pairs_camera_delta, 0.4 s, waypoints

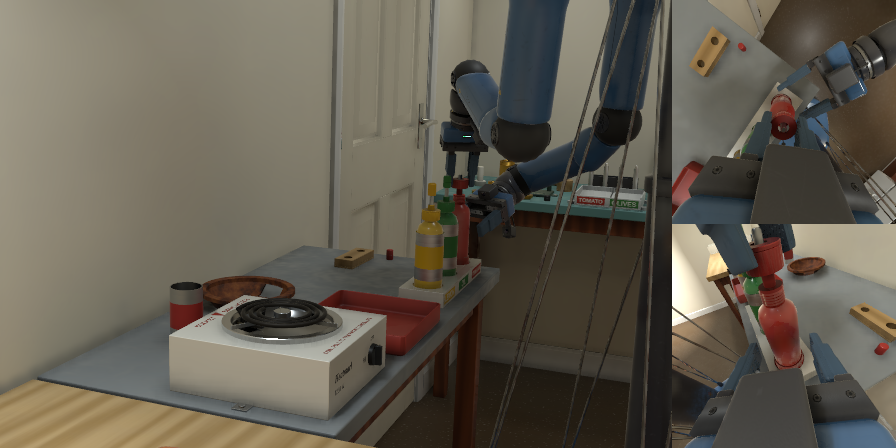R 284 4 2039, -64 47 -61, -74 -16 65, 71. L 264 -95 1992, -3 89 45, 100 1 5, 35. Base. Camera 521, 2 -98 -21

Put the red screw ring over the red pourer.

R: position x=-22 y=+16 z=-21 rotation rx=-0.1 ry=+0.5 rz=+0.1 | L: position x=-1 y=+20 z=+5 grip=-6 | base forward=+0 left=+0 turn_left=+0.0
